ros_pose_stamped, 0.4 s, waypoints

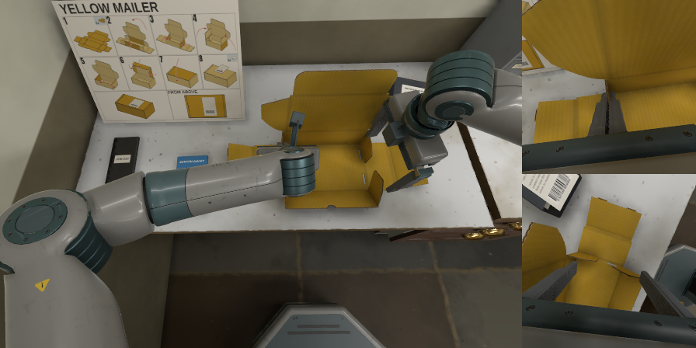R 632 -63 109, 7 -6 -100, -98 -17 -6, 127. L 709 159 36, 61 0 -79, 0 -100 0, 2. Base. Camera 383 211 636, 38 1 -92, -1 -100 -1
right_pose: {position: {x: 0.6322, y: -0.0633, z: 0.1092}, orientation: {x: 0.765, y: -0.643, z: 0.048, w: 0.001}}
right_gripper: {position: 0.1271}
left_pose: {position: {x: 0.7087, y: 0.1587, z: 0.0360}, orientation: {x: 0.946, y: -0.001, z: 0.325, w: 0.000}}
left_gripper: {position: 0.0022}
base: {forward: 0.0000, left: 0.0000, turn_left: 0.000}

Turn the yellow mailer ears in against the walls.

right_pose: {position: {x: 0.6242, y: -0.0652, z: 0.1112}, orientation: {x: 0.710, y: -0.704, z: -0.002, w: 0.001}}
left_pose: {position: {x: 0.7081, y: 0.1586, z: 0.0363}, orientation: {x: 0.946, y: 0.001, z: 0.326, w: 0.000}}
left_gripper: {position: 0.0001}
base: {forward: 0.0006, left: 0.0002, turn_left: 0.000}
